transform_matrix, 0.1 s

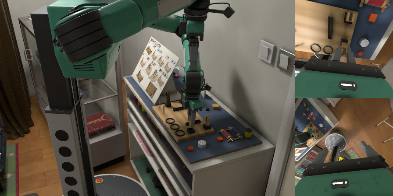R 467 -307 558, 0 0 -100, 0 -100 0, 110. L 475 47 106, 1 0 -100, 48 -88 0, 17. Base. Camera 460 -1191 911, -13 86 -49, 99 14 -2
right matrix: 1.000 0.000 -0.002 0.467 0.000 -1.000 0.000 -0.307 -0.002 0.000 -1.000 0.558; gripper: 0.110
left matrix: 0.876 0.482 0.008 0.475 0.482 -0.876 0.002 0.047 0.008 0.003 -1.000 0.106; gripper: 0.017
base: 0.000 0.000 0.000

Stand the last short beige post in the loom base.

right matrix: 1.000 0.000 -0.001 0.467 0.000 -1.000 -0.001 -0.307 -0.001 0.001 -1.000 0.558
left matrix: 0.876 0.482 0.008 0.474 0.482 -0.876 0.001 0.045 0.008 0.003 -1.000 0.103; gripper: 0.009
